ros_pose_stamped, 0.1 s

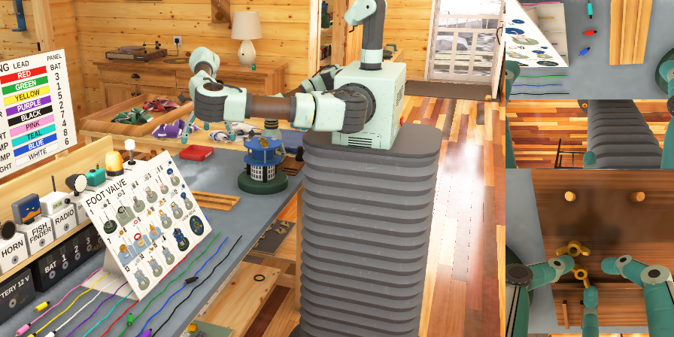R 482 -393 812, 0 0 -100, -51 -86 0, 36, tips 0 -29 146, 20 12 145, -22 14 146. L 512 135 1083, 0 0 -100, 48 -88 0, 142, tips 0 88 144, 76 -44 143, -76 -44 143. Base. Camera -229 1597 1601, 35 -86 -36, -93 -37 -1
right_pose: {position: {x: 0.4823, y: -0.3934, z: 0.8123}, orientation: {x: -0.964, y: 0.266, z: 0.000, w: 0.001}}
right_gripper: {position: 0.0365}
right_thumb: {thumb_x: 0.0000, thumb_y: -0.0285, thumb_z: 0.1462}
right_index: {index_x: 0.0205, index_y: 0.0118, index_z: 0.1450}
right_middle: {middle_x: -0.0223, middle_y: 0.0145, middle_z: 0.1463}
left_pose: {position: {x: 0.5124, y: 0.1353, z: 1.0834}, orientation: {x: -0.968, y: -0.250, z: 0.001, w: 0.002}}
left_gripper: {position: 0.1421}
left_thumb: {thumb_x: 0.0000, thumb_y: 0.0881, thumb_z: 0.1436}
left_index: {index_x: 0.0761, index_y: -0.0440, index_z: 0.1434}
left_middle: {middle_x: -0.0761, middle_y: -0.0441, middle_z: 0.1433}
base: {forward: 0.0000, left: 0.0000, turn_left: 0.000}

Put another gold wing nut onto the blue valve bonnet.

right_pose: {position: {x: 0.4824, y: -0.3935, z: 0.8123}, orientation: {x: -0.964, y: 0.266, z: 0.000, w: 0.001}}
right_gripper: {position: 0.0215}
right_thumb: {thumb_x: 0.0000, thumb_y: -0.0254, thumb_z: 0.1454}
right_index: {index_x: 0.0203, index_y: 0.0120, index_z: 0.1449}
right_middle: {middle_x: -0.0204, middle_y: 0.0103, middle_z: 0.1453}
left_index: {index_x: 0.0760, index_y: -0.0436, index_z: 0.1434}
left_middle: {middle_x: -0.0760, middle_y: -0.0441, middle_z: 0.1434}
base: {forward: 0.0000, left: 0.0001, turn_left: 0.000}
